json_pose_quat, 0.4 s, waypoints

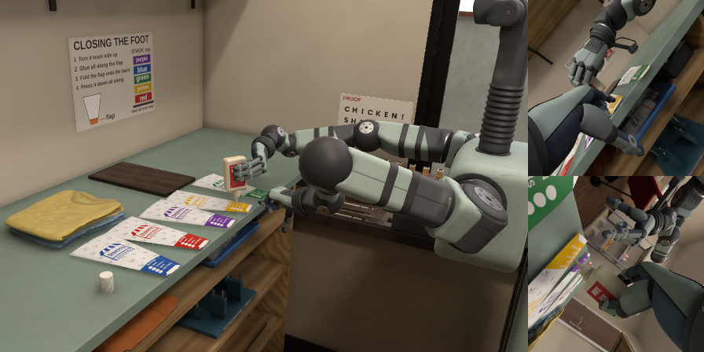R 629 74 894, 55 80 -25, -82 57 2, 23, tips 12 18 105, 18 54 106, 3 54 106, -11 53 103. L 521 72 807, 48 -15 -86, -82 26 -50, 59, tips 12 10 103, 13 -86 105, 5 -37 63, -9 -34 55. Base. Camera 78 1109 1331, 39 -85 -35, -90 -43 4
{"right": {"position": [0.629, 0.074, 0.894], "rotation": [0.539, -0.361, 0.703, 0.292], "gripper": 0.023, "thumb": [0.012, 0.018, 0.105], "index": [0.018, 0.054, 0.106], "middle": [0.003, 0.054, 0.106], "ring": [-0.011, 0.053, 0.103]}, "left": {"position": [0.521, 0.072, 0.807], "rotation": [0.155, -0.571, 0.778, -0.210], "gripper": 0.059, "thumb": [0.012, 0.010, 0.103], "index": [0.013, -0.086, 0.105], "middle": [0.005, -0.037, 0.063], "ring": [-0.009, -0.034, 0.055]}, "base": [0.000, 0.000, 0.000]}

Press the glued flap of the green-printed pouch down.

{"right": {"position": [0.629, 0.074, 0.896], "rotation": [0.540, -0.360, 0.702, 0.292], "gripper": 0.008, "thumb": [0.012, 0.033, 0.102], "index": [0.017, 0.046, 0.103], "middle": [0.004, 0.048, 0.104], "ring": [-0.011, 0.051, 0.102]}, "left": {"position": [0.519, 0.073, 0.807], "rotation": [0.155, -0.571, 0.778, -0.209], "thumb": [0.013, 0.010, 0.104], "index": [0.013, -0.089, 0.103], "ring": [-0.009, -0.033, 0.056]}}
